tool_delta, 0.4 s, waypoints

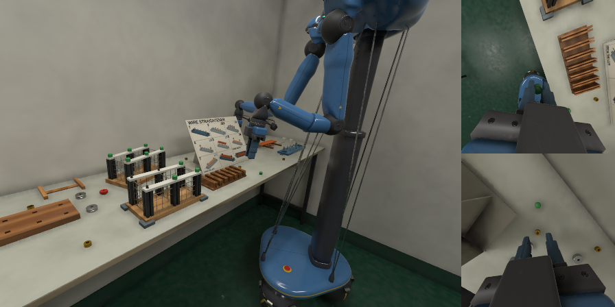R 50 329 1511, -11 99 -4, -26 1 97, 32. L 100 259 834, -15 99 -5, -33 0 94, 17. Base. Camera 439, 2 30 95, 100 -7 0

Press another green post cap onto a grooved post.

R559530548500505493500 L500500500500500500483 B500500500
